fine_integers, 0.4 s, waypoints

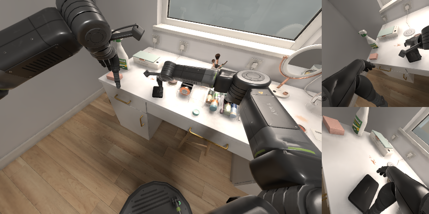R 690 -204 43, 6 3 -100, 99 -16 6, 96, tips 15 -19 119, 21 113 120, 4 114 121, -12 114 118, -28 110 98. L 557 18 250, 0 0 -100, -100 0 0, 96, tips 15 12 123, 21 -106 124, 4 -106 125, -13 -107 122, -28 -104 102. Camera 158 -26 507, 60 -22 -76, -29 -96 5
69032,-20358,4310,23770,20219,968,9600,1503,-1916,11884,2139,11295,12010,392,11354,12129,-1243,11402,11759,-2820,10998,9840,55735,1827,25017,22227,-22198,-43,9600,1507,1198,12309,2108,-10567,12423,399,-10621,12530,-1253,-10688,12155,-2814,-10438,10221

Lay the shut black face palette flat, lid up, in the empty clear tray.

69527,-18141,1741,24462,19388,932,9600,1507,-1933,11876,2066,11352,12037,389,11373,12124,-1240,11398,11764,-2827,11069,9822,55777,1906,24975,22224,-22189,-24,9600,1507,1198,12309,2108,-10566,12423,399,-10621,12529,-1253,-10688,12155,-2814,-10438,10221
